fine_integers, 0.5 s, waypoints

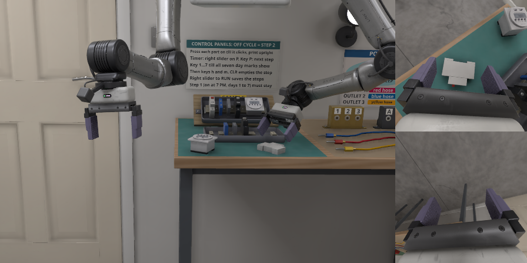R 515 -218 140, 8 9 -99, 5 -100 -9, 94. L 41 128 54, 64 -41 -65, -54 -84 0, 94. Base. Camera 1403 165 377, -95 -20 -24, -21 98 2
51503,-21829,14010,-30504,-632,-1297,9400,4058,12817,5351,25482,-7398,11787,9400,0,0,0

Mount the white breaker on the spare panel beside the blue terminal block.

51508,-21824,14010,-30505,-633,-1299,9400,4154,12741,1878,25446,-7412,11898,9400,-6,3,3
